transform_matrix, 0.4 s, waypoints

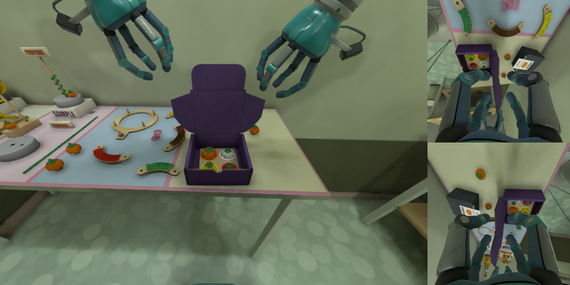R 483 -126 992, 21 38 -90, -70 70 13, 44, tips 0 -29 123, 28 0 123, 0 28 123, -29 0 123. L 481 114 1029, 21 -37 -90, 69 71 -13, 43, tips 0 28 123, 28 0 123, 0 -28 123, -28 0 123. Base. Head 0 40. Camera 161 0 1095, 76 0 -64, 0 -100 0
right matrix: -0.685 -0.699 0.206 0.483 -0.604 0.703 0.376 -0.126 -0.407 0.133 -0.904 0.992; gripper: 0.044; thumb: 0.000 -0.029 0.123; index: 0.028 0.000 0.123; middle: 0.000 0.028 0.123; ring: -0.029 0.000 0.123
left matrix: -0.694 0.689 0.212 0.481 0.594 0.713 -0.372 0.114 -0.407 -0.132 -0.904 1.029; gripper: 0.043; thumb: 0.000 0.028 0.123; index: 0.028 0.000 0.123; middle: 0.000 -0.028 0.123; ring: -0.028 0.000 0.123
base: 0.000 0.000 0.000
head: 0.001 0.700

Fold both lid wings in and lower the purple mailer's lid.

right matrix: -0.685 -0.699 0.205 0.482 -0.604 0.703 0.376 -0.126 -0.407 0.133 -0.904 0.992; gripper: 0.043
left matrix: -0.693 0.689 0.213 0.486 0.595 0.713 -0.372 0.107 -0.408 -0.131 -0.903 0.983; thumb: 0.000 0.029 0.123
base: 0.000 0.000 -0.001
head: 0.001 0.698
